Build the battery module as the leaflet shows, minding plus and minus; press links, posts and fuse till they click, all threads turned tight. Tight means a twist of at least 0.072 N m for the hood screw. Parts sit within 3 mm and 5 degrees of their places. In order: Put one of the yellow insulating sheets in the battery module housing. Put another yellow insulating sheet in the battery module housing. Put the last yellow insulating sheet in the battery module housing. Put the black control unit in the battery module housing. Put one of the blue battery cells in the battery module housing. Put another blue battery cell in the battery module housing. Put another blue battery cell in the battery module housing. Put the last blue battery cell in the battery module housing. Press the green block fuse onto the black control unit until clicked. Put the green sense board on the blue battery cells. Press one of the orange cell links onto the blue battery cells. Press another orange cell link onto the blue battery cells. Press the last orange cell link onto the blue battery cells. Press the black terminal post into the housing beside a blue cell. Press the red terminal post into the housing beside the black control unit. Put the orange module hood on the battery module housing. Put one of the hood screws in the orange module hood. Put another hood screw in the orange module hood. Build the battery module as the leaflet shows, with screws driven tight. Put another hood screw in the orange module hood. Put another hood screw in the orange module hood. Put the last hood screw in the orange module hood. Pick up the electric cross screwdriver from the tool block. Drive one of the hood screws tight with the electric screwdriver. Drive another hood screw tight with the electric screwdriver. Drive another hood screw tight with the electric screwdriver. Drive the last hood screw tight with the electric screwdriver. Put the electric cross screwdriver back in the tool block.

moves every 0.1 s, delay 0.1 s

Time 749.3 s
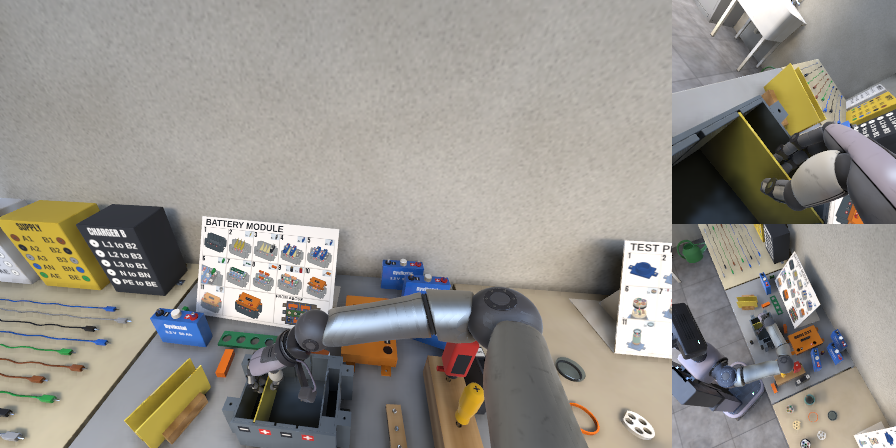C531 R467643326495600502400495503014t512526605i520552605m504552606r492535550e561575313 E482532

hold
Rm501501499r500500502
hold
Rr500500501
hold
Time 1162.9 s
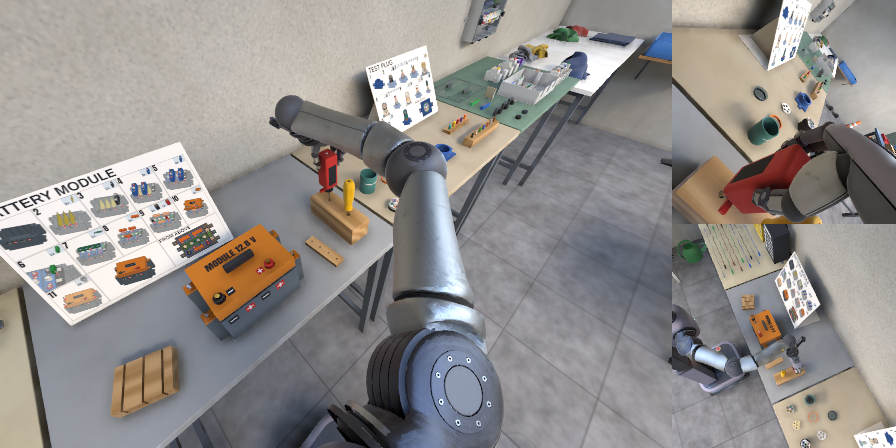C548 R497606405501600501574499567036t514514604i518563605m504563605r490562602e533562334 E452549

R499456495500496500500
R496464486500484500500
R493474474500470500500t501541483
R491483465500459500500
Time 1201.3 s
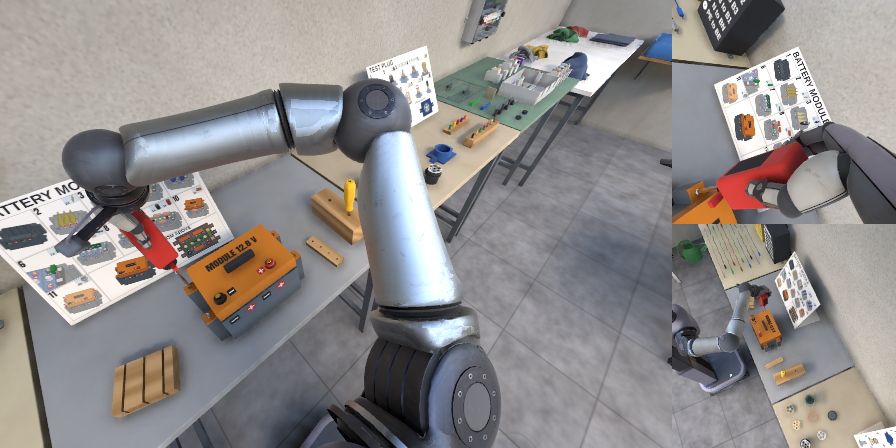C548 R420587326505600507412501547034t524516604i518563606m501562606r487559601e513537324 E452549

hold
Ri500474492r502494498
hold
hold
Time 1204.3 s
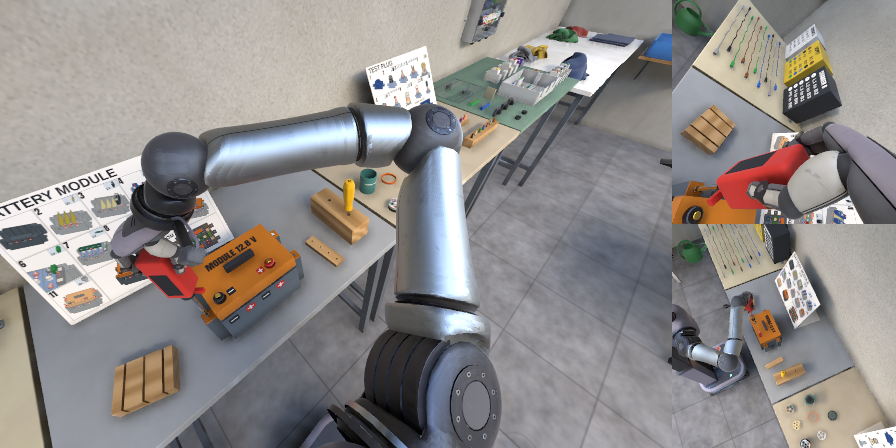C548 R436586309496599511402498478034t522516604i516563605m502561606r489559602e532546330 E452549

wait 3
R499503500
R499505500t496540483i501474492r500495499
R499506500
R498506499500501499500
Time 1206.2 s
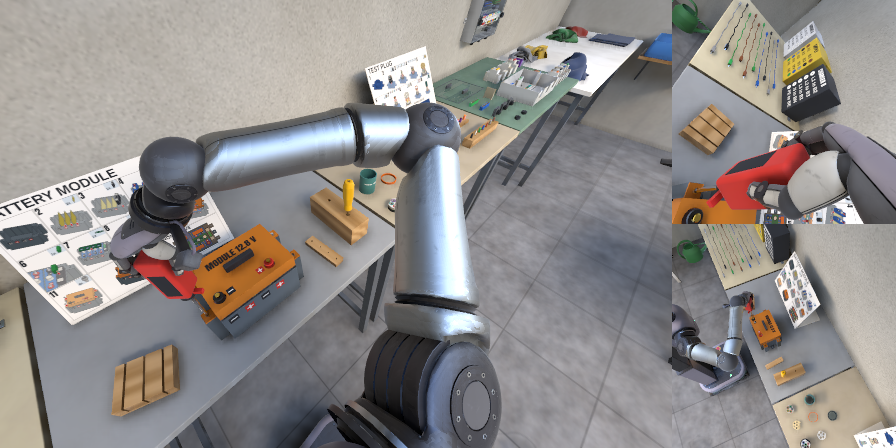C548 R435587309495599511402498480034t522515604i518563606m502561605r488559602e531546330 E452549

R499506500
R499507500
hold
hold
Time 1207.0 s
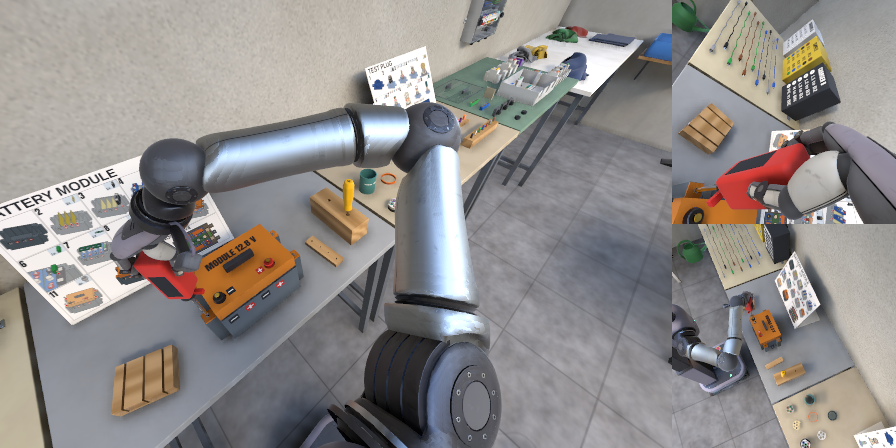C548 R435587309496599511402498481034t522515604i518563606m502561605r488559602e531546330 E452549

R499506500500501500500
R499507500
hold
R499507500499501499500
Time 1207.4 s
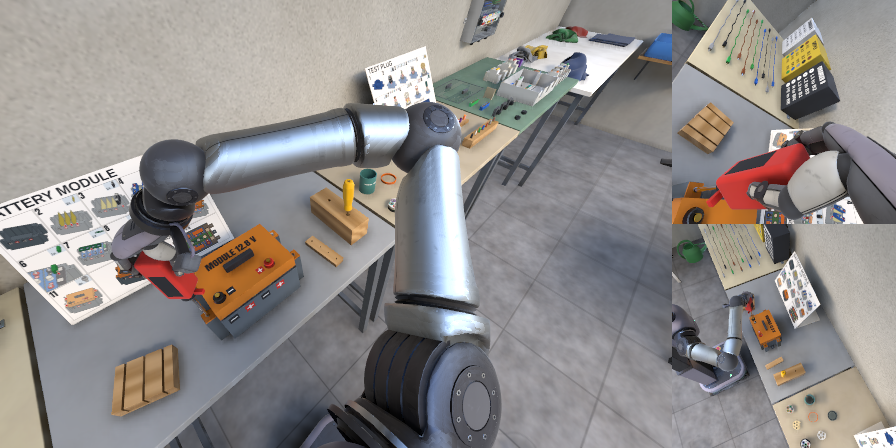C548 R435587309496599512402498482034t522515604i518563606m502561606r488559602e531545330 E452549

hold
R499506501t498540483i500475492m502488496
R499506501500501499500
R499506501
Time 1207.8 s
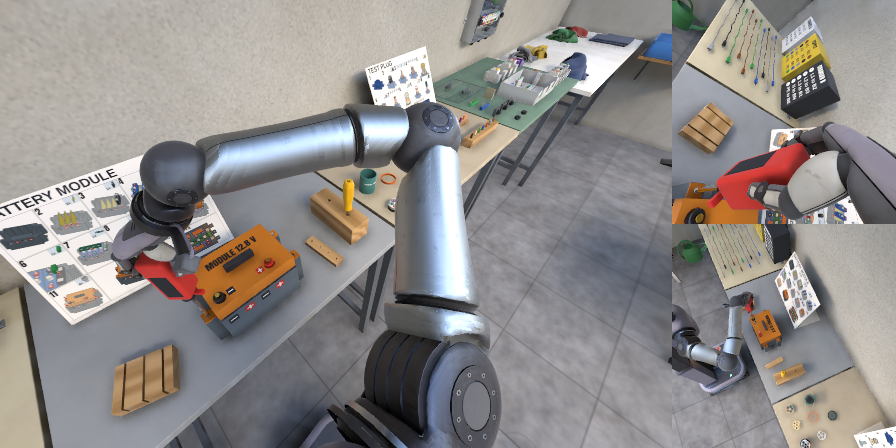C548 R435588309496599511402498483035t521515604i518563606m502561606r488560602e531545330 E452549

hold
Ri497477493r500494499
Rt505542482i496478493
R499507501t509543482i496480494
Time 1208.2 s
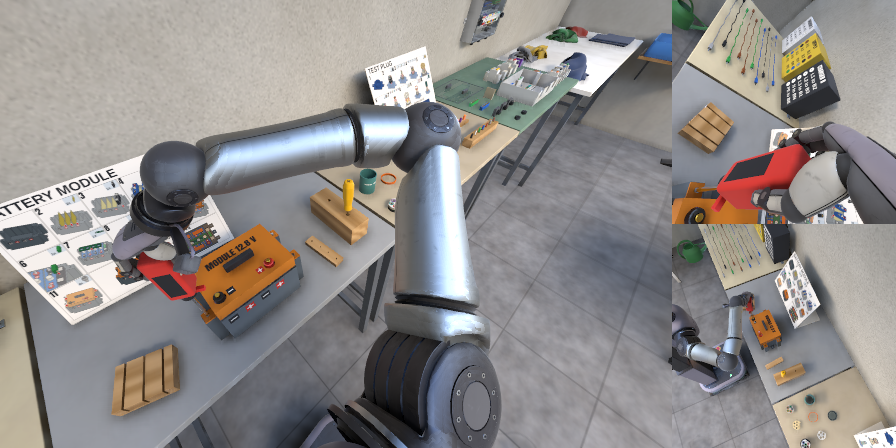C548 R435588309496599511402498483036t515514604i521561605m503563606r488562603e531545330 E452549

R498499500500500500500t513543481i497481494r501492498
Rt517544481i498483495
Rt518544481
R498500500t518545480i497482495r501493498
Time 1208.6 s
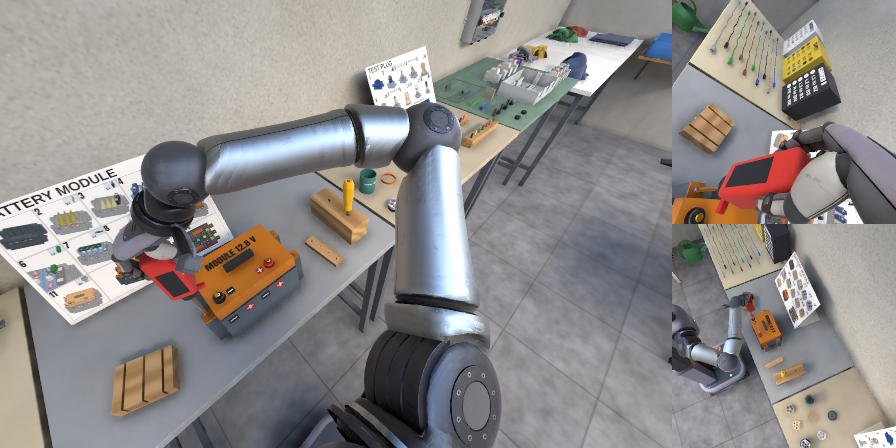C548 R435588308496599511402498481036t509512604i520559605m504563605r487563603e531546330 E452549

hold
hold
R499500499500498500500
R499499499500493500500
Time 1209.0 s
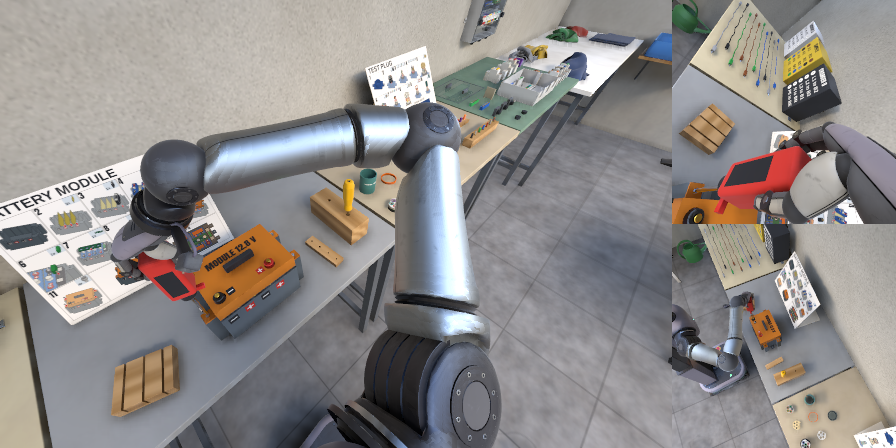C548 R435587309496599511402498480037t511513604i520560605m504564606r486562602e531546330 E452549

R499499499500490500500i497480493m499485495
R499498499500488500500
R500498499501488500500
R500498498501487500500
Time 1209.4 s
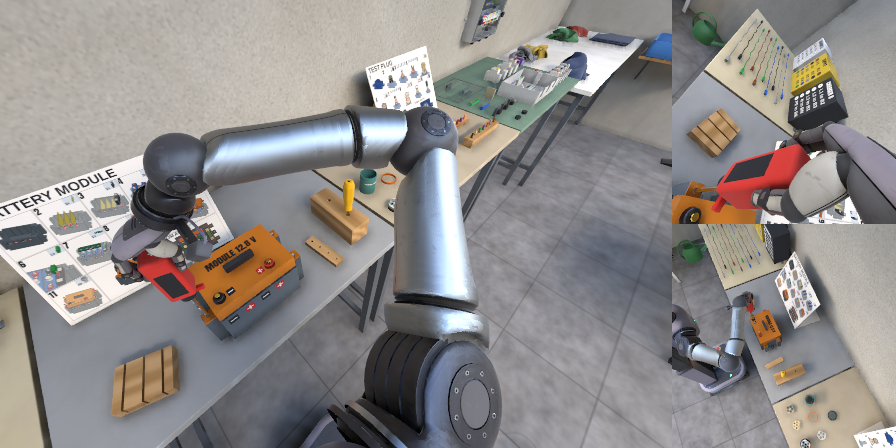C548 R435587308495599510405498469036t515513604i519561605m504563605r486561602e531547331 E452549

R500497498500487500500
R500497498500487500500t510542481i498476493m500486496
R500495498500490501500
R500493498500494501500
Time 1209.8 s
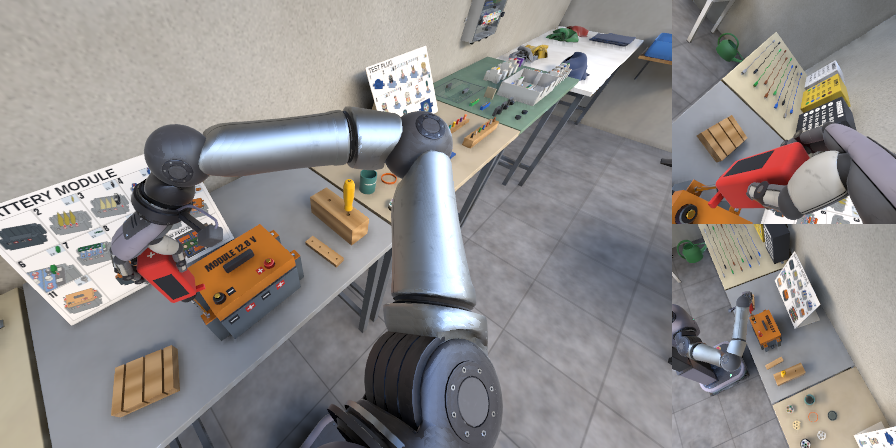C548 R436587308494599509413499451035t522515604i519563606m503562605r487559602e530549331 E452549

R500491498i498474492r502497500
R500489498500499501500
R500487497
R501486497t494540483i499474491m501487495r502494498
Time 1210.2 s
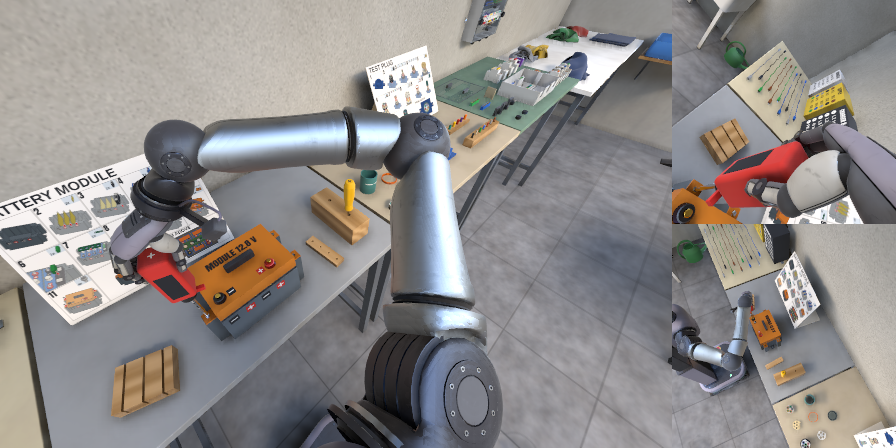C548 R436587308493599509415499447034t525516604i518563606m503562606r488558602e530550331 E452549

R501486497
hold
hold
R499501499500501499500
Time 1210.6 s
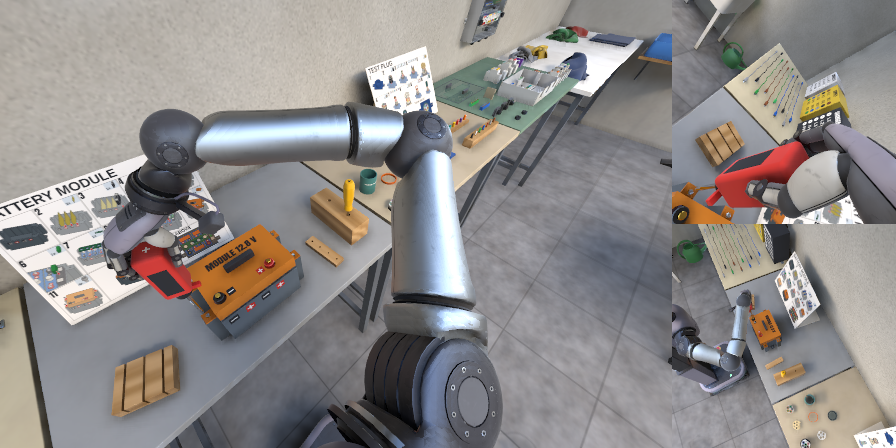C548 R436583308491599509415497447034t523516604i519563606m503562605r488557602e530549332 E452549

R499501500
hold
R501492499
R502477500501501500500
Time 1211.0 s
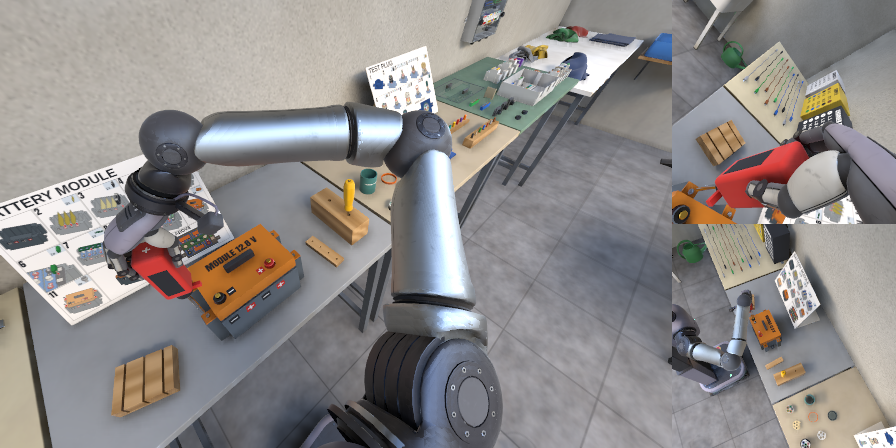C548 R436584308492599508415498447034t523515604i519563606m503562605r488557602e530549331 E452549

R506462507500507500500e505491496
R513451520498518500500e515489494
R523455534497530500500e527494494
R531471547496540500500
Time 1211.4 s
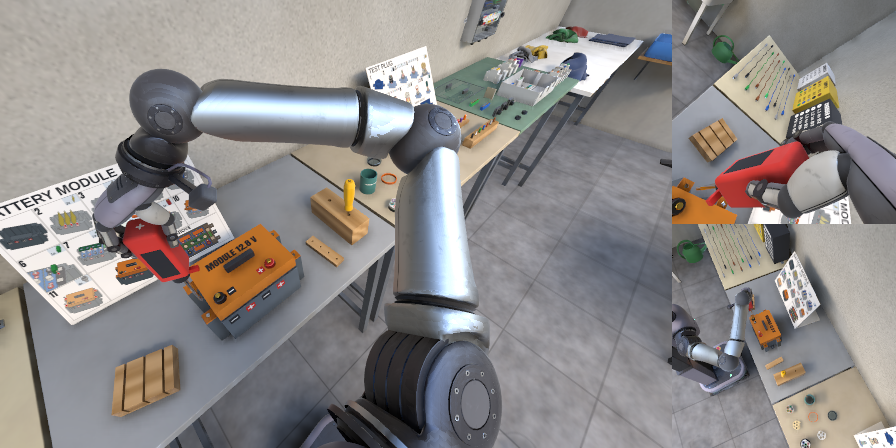C548 R438572313493599508409497458034t523515604i520563606m503562605r488557602e532546330 E452549

R536489554495546500500
R538501557495549500500
R538506558496550500500
R537508558497551500500
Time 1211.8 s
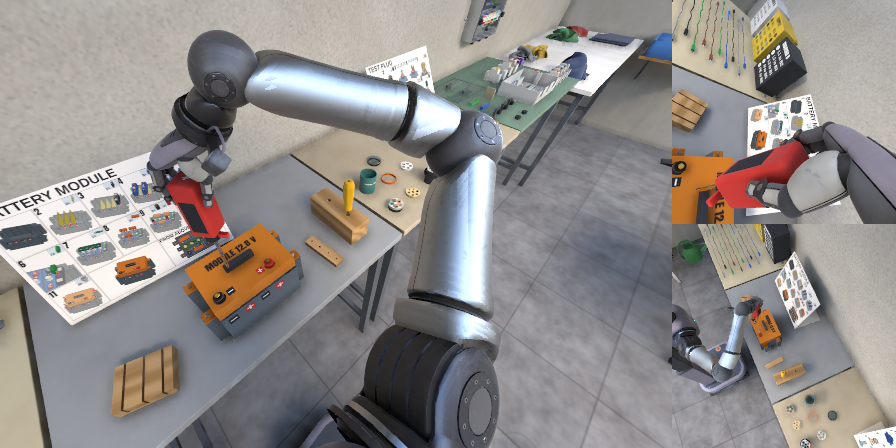C548 R450568331497600505400496509034t523515604i519563606m503562605r488557602e544547328 E452549

R537509558498551499500
R537509559498551498500e513512499
R538509559498550498500t497540483r502495499
R538509560499550497500
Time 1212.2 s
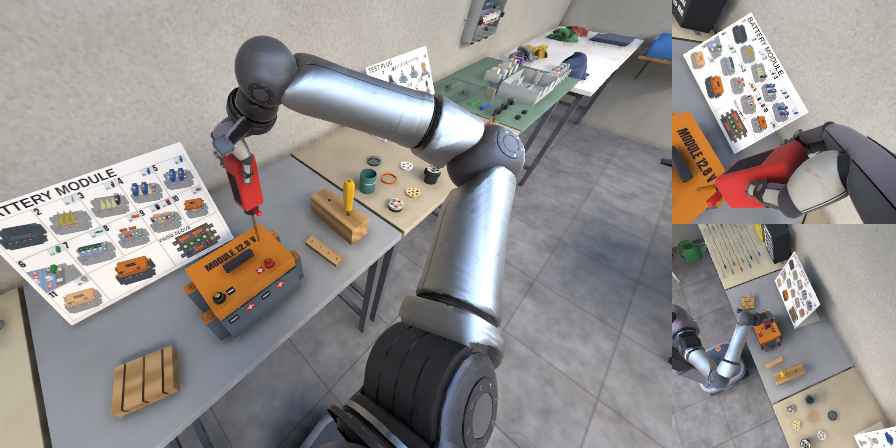C548 R463571351500600502423498563034t523515604i519563606m503562605r488557602e552551327 E452549

R538509559499550497500
R537508559500550496500
R537508559500551496500
R537508559501551495500
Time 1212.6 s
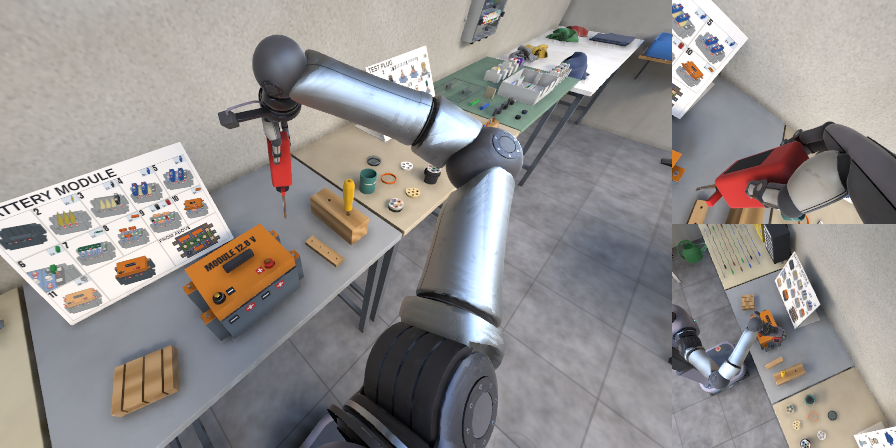C548 R476575371503600499470502595034t524515604i520563606m503561605r488557602e552552327 E452549

R538509559501550495500
R538509559502550495500e467491507
R536515557502548495500e461496509
R533526552502544495500
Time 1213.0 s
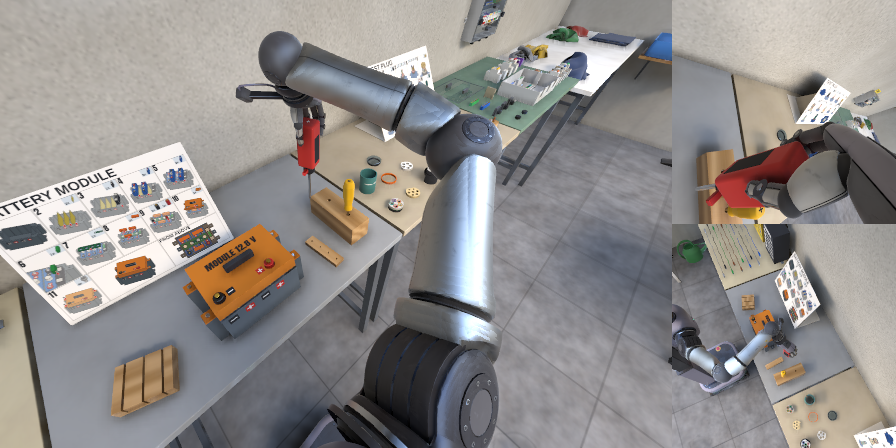C548 R490578391507600496528501596034t524515604i520563606m503561605r488557602e544549328 E452549

R526536541502535495500
R516540525502522496500
R507533511502511498500
R502519502
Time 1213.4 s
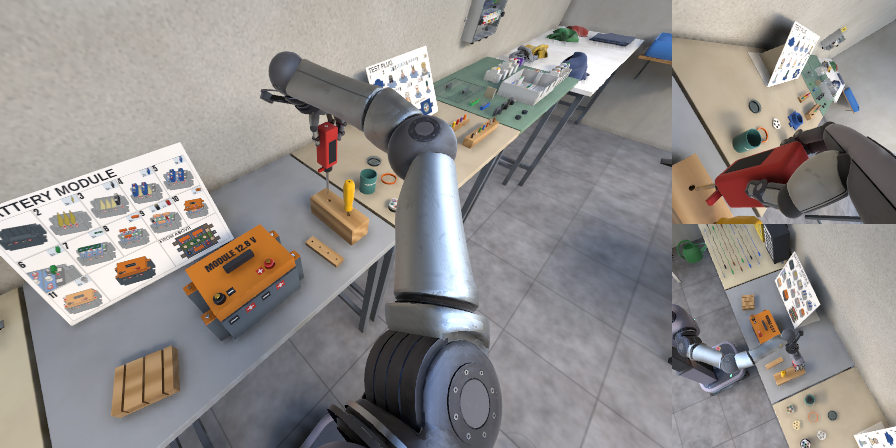C548 R498590404510599495562498578034t524515604i520563606m503561605r488557602e532550331 E452549

hold
R500500498
hold
Rt498540482
hold
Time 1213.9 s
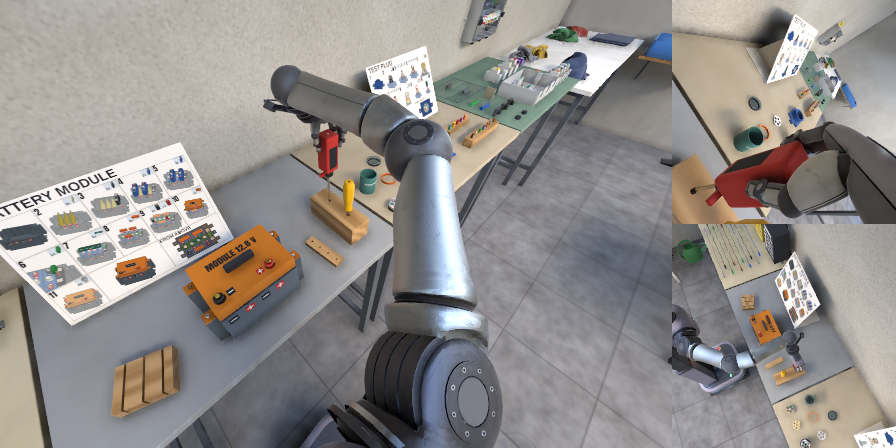C548 R499594405510599496564497577034t524515604i520563606m503561605r488557602e531552332 E452549

R500499498
R500500498500499500500
R501501498
R501502499499499500500
